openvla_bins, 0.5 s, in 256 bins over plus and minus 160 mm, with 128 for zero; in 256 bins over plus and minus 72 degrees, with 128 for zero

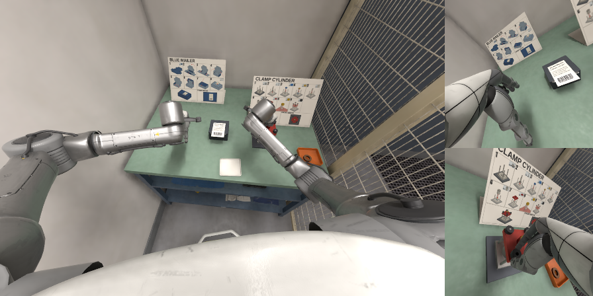R 228 -112 830, -2 58 82, 68 -59 43, 10, tips 16 32 134, 17 68 135, 7 49 68, -12 46 60. L -173 -86 732, 0 58 81, 16 80 -57, 104, tips 9 10 133, 25 -112 135, 6 -113 135, -11 -113 131. Base. Camera 756, 0 -58 -82

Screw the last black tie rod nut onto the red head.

128 128 128 128 118 114 30 128 116 131 127 139 131 128 128 128 128 128 128 127 128 128 128 128 128 255 128 128 128 128 128 128 128 128 128 128 128 128 128 128 128
